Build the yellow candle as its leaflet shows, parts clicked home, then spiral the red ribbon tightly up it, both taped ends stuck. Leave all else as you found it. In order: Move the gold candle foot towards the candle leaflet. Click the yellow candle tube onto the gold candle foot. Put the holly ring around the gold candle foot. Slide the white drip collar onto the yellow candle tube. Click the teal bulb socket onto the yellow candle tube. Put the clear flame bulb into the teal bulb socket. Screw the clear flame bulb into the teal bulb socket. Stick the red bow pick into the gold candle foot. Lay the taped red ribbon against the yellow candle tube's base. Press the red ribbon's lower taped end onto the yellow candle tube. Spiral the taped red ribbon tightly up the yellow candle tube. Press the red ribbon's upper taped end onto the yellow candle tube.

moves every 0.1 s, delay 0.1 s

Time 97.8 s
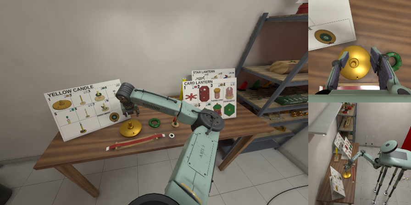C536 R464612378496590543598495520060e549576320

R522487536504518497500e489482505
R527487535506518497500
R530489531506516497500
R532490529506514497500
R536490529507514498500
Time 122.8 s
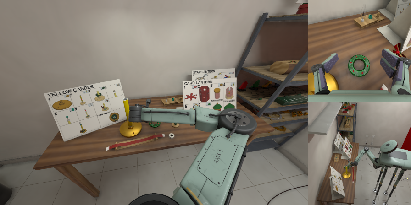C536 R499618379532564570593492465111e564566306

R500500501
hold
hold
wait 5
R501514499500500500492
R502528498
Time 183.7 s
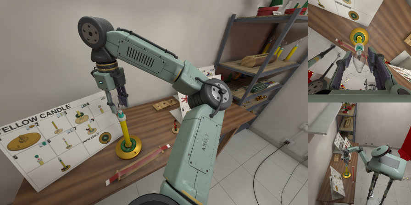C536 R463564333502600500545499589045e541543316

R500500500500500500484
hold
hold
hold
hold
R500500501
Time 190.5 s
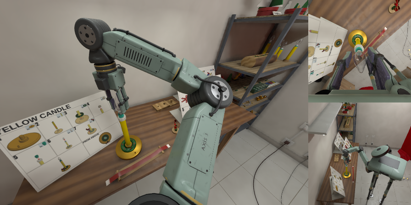C536 R463564333505600500599495486044e540542316

R500500500498447500500e501502501
R500500500498445500500e501502501
R500500500497446501500e501503501
R500500500497446501500e501502500
R500500500498450501500e501501500
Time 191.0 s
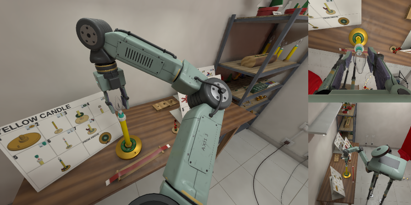C536 R463564333503600500566498575044e540543316

R500500500499468500500
R500500500499489500500
Re500499499
R500500500500500500500
hold
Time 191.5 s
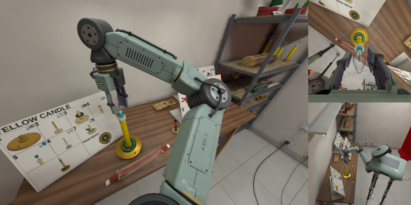C536 R463564333503600500541499591044e540543316

R500500500500500500485
hold
hold
hold
hold
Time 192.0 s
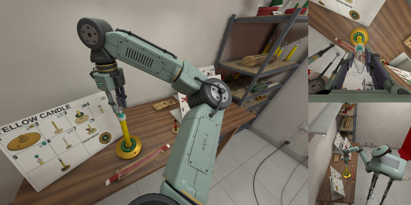C536 R463564333503600499541499591030e540543316

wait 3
R500500500500504500500
R500500500501523500500e504488491
R501500500502543500500e507477482
R501500500503551499500e506472478
R500500500503554499500e503479484
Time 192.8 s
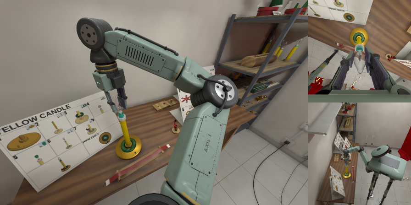C536 R463564333503600500576498565030e542535310

R500500500503554500500e500494495
R501501500503554500500e500499499
R501501500502554499500e499498499
R500501500502555499500e498499501
R500501500503554499500e498500501
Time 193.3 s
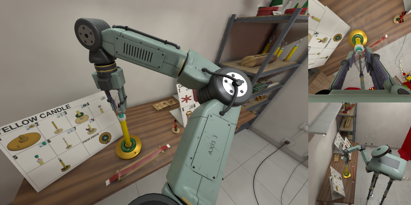C536 R463565333505600500596495471030e542533309

R501501500503554499500e499498499
R501501500503553499500e499497499
R500501500503554500500e499500501
R500500500502553500500e499504504
R500500500502555500500e499504503
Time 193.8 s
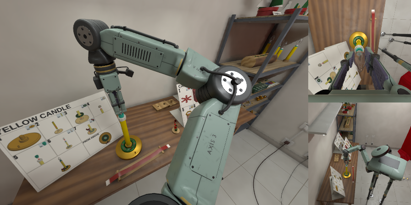C536 R463565333506600500526498404030e541533309

R500500500503555499500e500500500
R500500500503554499500e500498498
R500500500503553500500e501500500
R500500500503553500500e501501500
R500500500502554499500e501499498
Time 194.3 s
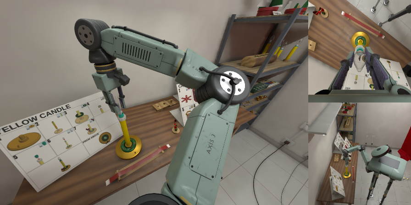C536 R463565333506600498431503427030e541533309

R500500500502554499500e501501500
R500500500503553500500e502503501
R500501500503553500500e502503501
R500501500502554499500e502502501
R500500500502554499500e502499498
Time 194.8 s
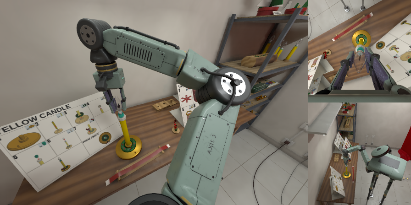C536 R463565333504600497402505520030e542533309

R500500500503554499500e502498497
R500500500503555500500e502500498
R500500500503554500500e503493492
R500501500502550500500e502494494
R500500500501531500500
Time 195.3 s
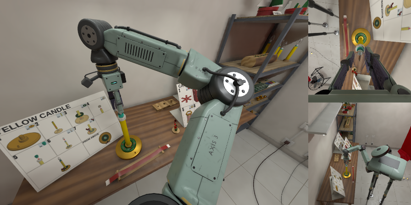C536 R463565333503600498465503593030e543531306

R500500501501510500500e500502502
hold
R500500500500500500500
hold
R500500500500500500515
